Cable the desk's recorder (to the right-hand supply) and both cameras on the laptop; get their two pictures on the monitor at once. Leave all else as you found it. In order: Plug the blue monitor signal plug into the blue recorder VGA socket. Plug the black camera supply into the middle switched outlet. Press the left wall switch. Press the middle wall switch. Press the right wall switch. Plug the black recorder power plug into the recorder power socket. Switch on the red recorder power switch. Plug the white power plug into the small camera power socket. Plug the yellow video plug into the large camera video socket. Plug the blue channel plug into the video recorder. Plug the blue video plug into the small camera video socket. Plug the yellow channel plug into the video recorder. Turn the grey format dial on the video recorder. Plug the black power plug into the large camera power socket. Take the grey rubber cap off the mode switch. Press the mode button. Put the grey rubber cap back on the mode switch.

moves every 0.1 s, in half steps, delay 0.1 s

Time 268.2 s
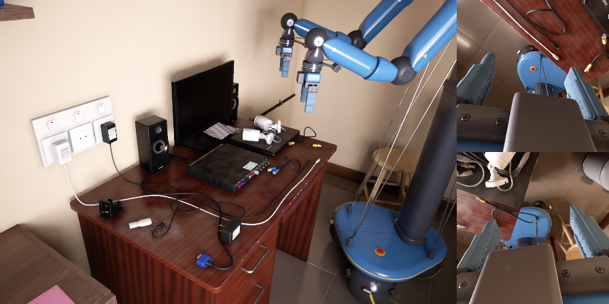C529 R569609646500600500505500600094e647568643 L573609536500600500505500600094e650573535

hold
B500502499
B501506497
B502512495
B503518492
B505524489
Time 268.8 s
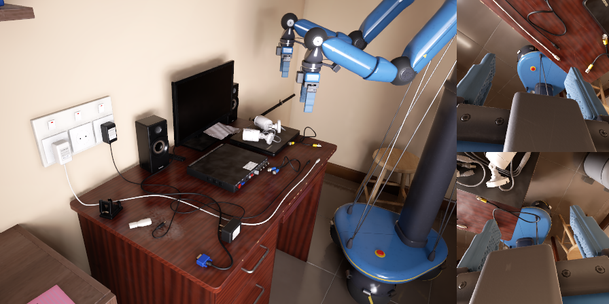C529 R569609645500600500506500600094e647568641 L572609535500600500506500600094e649573533

B506529487
B506535485
R499500498 B507540482
B509544480
B510549478
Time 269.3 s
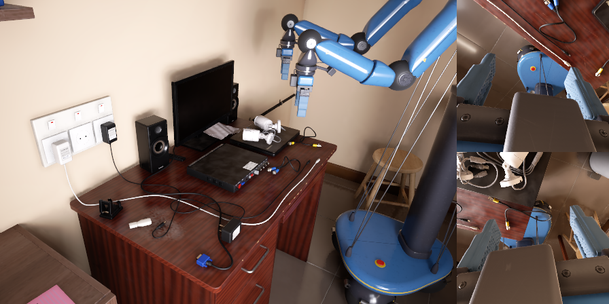C529 R568609634500600500512500599094e646568628 L564609524500600500512500599094e642573519

L499500498 B510553476
B511557474
B512560473
B513563472
B513565470
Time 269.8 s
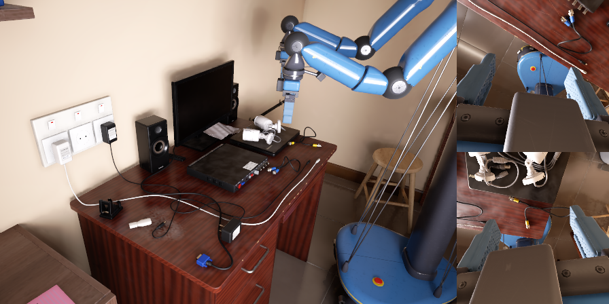C529 R565609618500600500522500598094e642568605 L551609509500600500521500598094e627573497

B514567469
B514569469
B514570469
B514570468
B514570468
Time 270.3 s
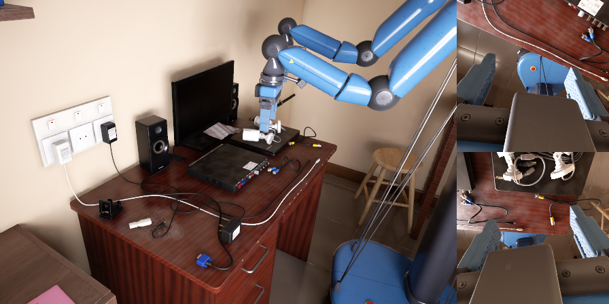C529 R559609598500600500533500594094e634568577 L532609492500600500533500594094e607573471

B514570469
B514569469
B514567469
B513564471
B512562472
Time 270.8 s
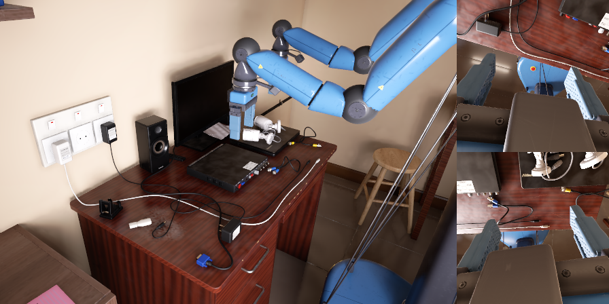C529 R551609580500600500544500590094e622568549 L511609477500600500544500590094e582573448

B512559473
B511556475
B510552477
B509548478
B508543480
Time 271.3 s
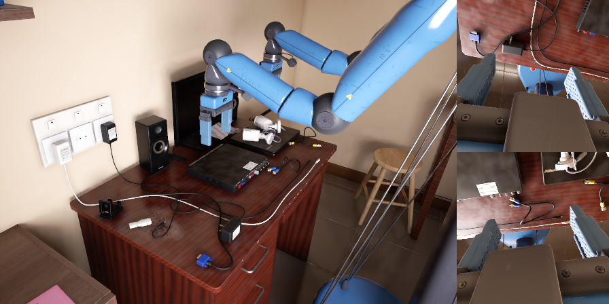C529 R542609565500600500553500585094e610568527 L492609467500600500553500585094e560573430

B507539483
B506533485
B505527487
B504522490
B503517493
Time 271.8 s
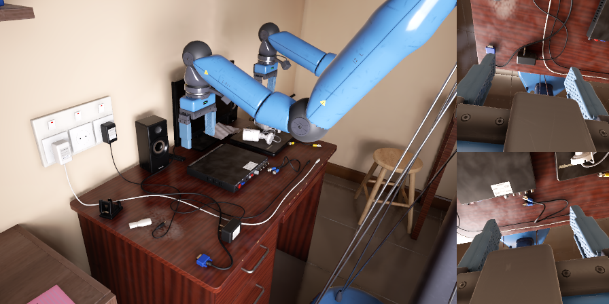C529 R536609557500600500558500581094e601568514 L481609462500600500558500582094e545573421

B502511495
hold
hold
hold
hold
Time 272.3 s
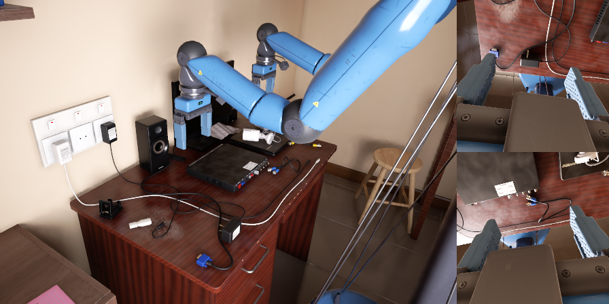C529 R535609556500600500559500581094e599568511 L478609461500600500559500581094e542573418

hold
hold
R474504469505464512460 L507510458505500507474
R452508439507428525460 L516520418509500514500
R449508425509418529460 L524524401506500511500
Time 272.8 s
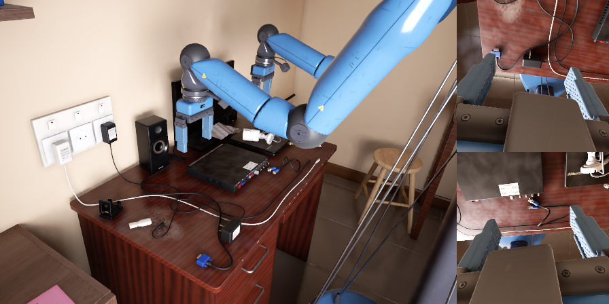C529 R531610551493600501542502591092e600569509 L480611456497600502559500581094e544575416

R447506424509418532460 L527522401
R447508424502418531460 L527524403
R447510424493418529460 L524526406496500499500
R447512424489416530460 L524526406494500492500
R452508428489422528470 L525524412494498486500
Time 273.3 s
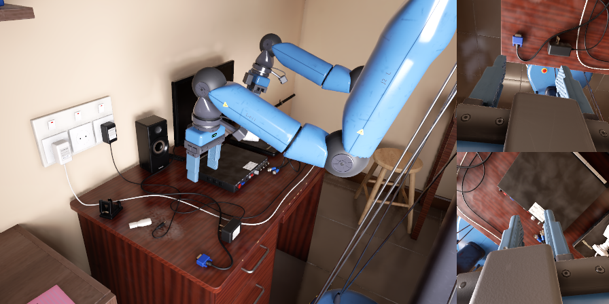C529 R517612530468594486464502593023e604574501 L487617428494600503559501581068e560583401

R470502455493454517500 L517514445494498489500
R491500484
R501500499499498501500 L501498499
hold
hold
